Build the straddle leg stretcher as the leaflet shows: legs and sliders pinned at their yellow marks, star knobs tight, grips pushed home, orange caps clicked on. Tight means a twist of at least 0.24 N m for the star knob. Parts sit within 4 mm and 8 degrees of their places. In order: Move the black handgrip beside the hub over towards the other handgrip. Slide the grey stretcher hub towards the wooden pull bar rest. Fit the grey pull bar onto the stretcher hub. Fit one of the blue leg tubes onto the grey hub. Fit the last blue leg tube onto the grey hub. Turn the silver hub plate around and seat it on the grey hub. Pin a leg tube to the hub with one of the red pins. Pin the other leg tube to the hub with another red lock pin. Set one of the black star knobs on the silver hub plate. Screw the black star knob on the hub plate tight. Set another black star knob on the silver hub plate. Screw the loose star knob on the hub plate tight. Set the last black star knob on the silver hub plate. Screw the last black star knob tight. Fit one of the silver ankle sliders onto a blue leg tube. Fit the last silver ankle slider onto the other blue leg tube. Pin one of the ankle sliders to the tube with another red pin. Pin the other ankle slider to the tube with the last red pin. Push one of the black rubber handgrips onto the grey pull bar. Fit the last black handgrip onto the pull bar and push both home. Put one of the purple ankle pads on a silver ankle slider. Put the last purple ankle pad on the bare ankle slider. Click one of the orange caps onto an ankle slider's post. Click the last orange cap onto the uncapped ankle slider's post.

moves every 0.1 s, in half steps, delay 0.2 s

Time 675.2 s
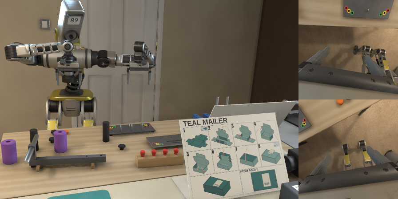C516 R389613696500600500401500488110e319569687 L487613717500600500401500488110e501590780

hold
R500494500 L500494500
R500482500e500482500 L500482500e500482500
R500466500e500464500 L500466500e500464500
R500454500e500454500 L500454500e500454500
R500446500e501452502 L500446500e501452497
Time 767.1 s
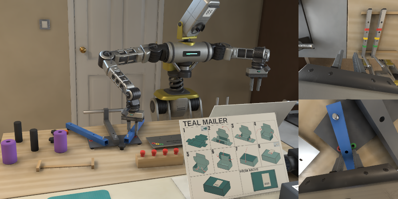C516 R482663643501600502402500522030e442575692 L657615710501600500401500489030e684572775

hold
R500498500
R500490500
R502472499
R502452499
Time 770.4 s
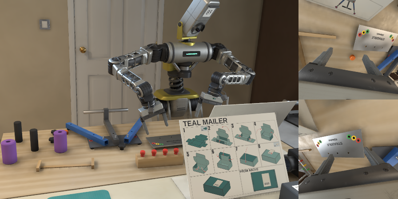C516 R514646621532594511411534470093e458580674 L573641648474596492408472473093e640593706

L436518452496496506500
L462512469496498506500
L485506482
L497502493
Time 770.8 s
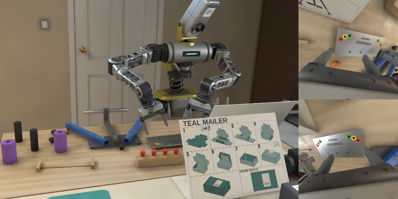C516 R514646621532594511411534470093e458580674 L556646635468594490410467470093e616593699

hold
hold
hold
R500508500 L502508499
R498516501499500498500 L502518499
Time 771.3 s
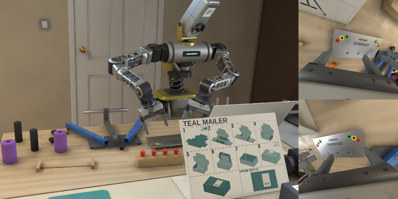C516 R514646621532594511411534470093e458580674 L556646635468594489411466470093e615593699

R499532503 L503532501
R497544503 L503542501
R499550503 L503548501
R500548500 L500548500
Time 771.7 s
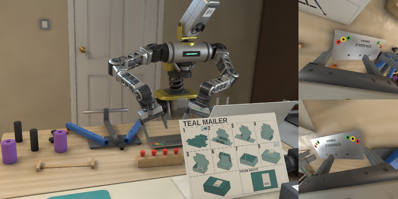C516 R513652621533594511411534470093e458582674 L556652635468594489411466470093e614596700

R500536500 L500536500
R500522500500500500491 L500524500500498500491
R500510500 L500512500
R500506500500500500489 L500506500500500500487
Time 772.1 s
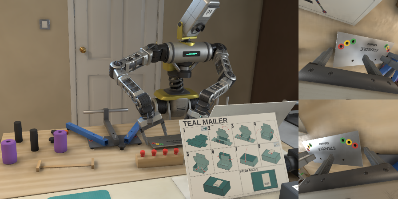C516 R513660621533594511411535470093e459585674 L556660635468594489411466470093e612599701

R500504500 L500502500
R502504499500500500492 L500502500500500500491
L500504500
R507502501499500498490 L491502500499500503490
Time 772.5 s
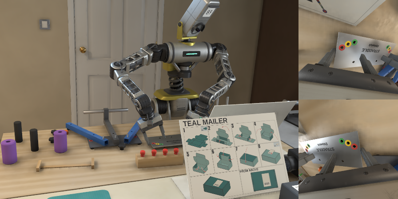C516 R512661621532594511411534471068e460586674 L557662635469594489411467470068e612599702

hold
R515500504501498497500 L485498500
R515500504
hold
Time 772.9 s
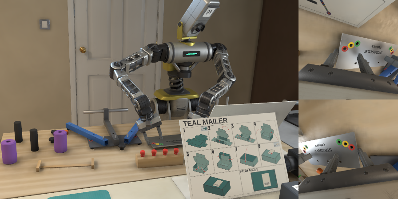C516 R511662620532594510410533471059e460586674 L558662635469595489411468469059e612600702

hold
R515496504 L486492498
R515492504 L486488498
R513482505 L487478500e504488494
R513472505 L487470500
R515470504 L487468500
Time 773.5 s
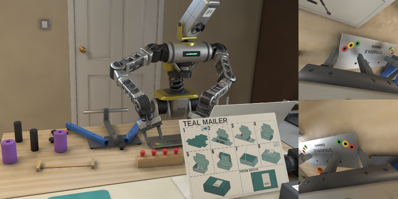C516 R512661621531595510410533471059e459585674 L558662635469595490410468469059e613599701

R514472502 L487470500
R514478502 L486474498
R512484503 L486482498
R513490505 L485488500
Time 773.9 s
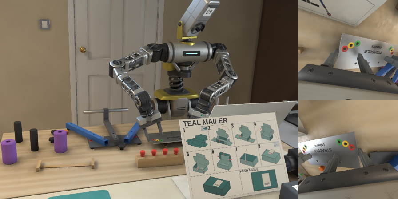C516 R512656621531595510410533471059e459583674 L558656635469595489410468469059e614596701

hold
hold
hold
R512488503 L486484498
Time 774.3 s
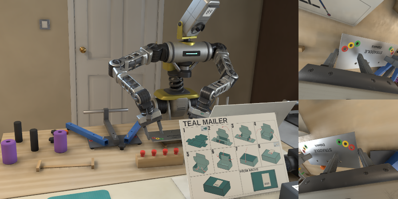C516 R512655621531595510410533471059e458583674 L558655635469595489410468469059e615596701

R517478503 L488474499
R533462505 L504458500
R551452505 L522448501
R573452506 L545452502
R589462508e530492473 L561462503
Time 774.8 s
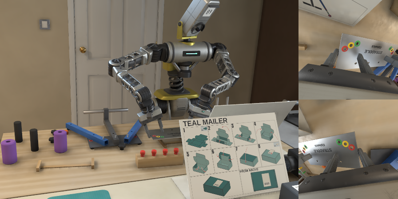C516 R514650621531595510410533471059e459581674 L561650635470595489410468469059e620594700

R599472510 L572470503
R601476509 L574472504e564490515
R599478510 L572476504e560488516
R599478510 L572478503
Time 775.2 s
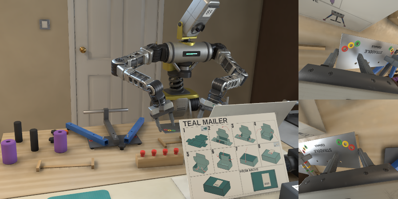C516 R528643621531595510410532471059e463580669 L574644636469595489410468469059e630594702

R596482509 L570480503
R590484509 L563482502
R570486508 L543488502
R549488506 L522490501
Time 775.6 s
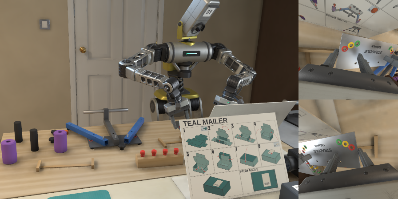C516 R548640623531595510410532471059e476581662 L594640637469595489411467469059e645592708

R531492506 L502492499
hold
L488494497
hold
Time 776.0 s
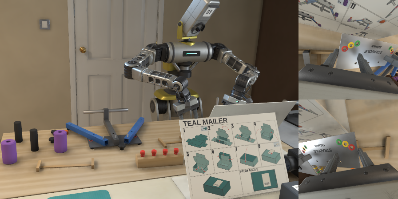C516 R554639623531595510410532471060e480581661 L601639638469595490411468469060e648591709

L486494498
hold
B499500498
B499500496
B498500494
B498500493
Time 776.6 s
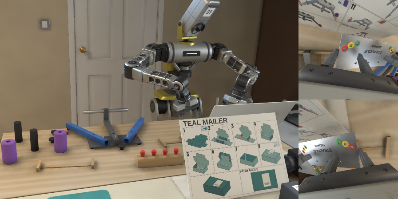C516 R554639623531595510410532471059e479581661 L601639638469595490410468470059e647591709

B497500491
B497500490
B496500489
B496500488
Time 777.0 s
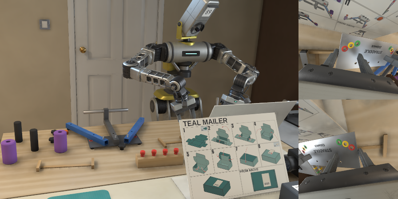C516 R550639624531595509409532473059e476581664 L597639638469595490410468472059e645591708

B496500486
B496500485
B495500485
B495500484
